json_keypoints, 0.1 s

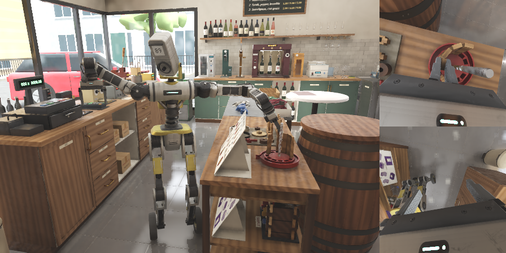R 303 -453 376, 0 0 -100, 0 -100 0, 110. L 420 592 179, 20 48 -85, 92 -38 0, 11. Base. Camera 1791 -193 645, -94 17 -28, 18 98 -2
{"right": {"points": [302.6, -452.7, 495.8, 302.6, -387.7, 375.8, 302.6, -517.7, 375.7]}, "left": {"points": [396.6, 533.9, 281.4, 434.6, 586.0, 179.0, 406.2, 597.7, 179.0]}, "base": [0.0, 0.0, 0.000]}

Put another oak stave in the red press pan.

{"right": {"points": [302.7, -452.8, 495.6, 302.7, -387.8, 375.7, 302.8, -517.8, 375.6]}, "left": {"points": [397.1, 533.7, 272.3, 429.7, 588.1, 170.0, 411.1, 595.6, 170.0]}, "base": [-0.1, -0.1, 0.000]}
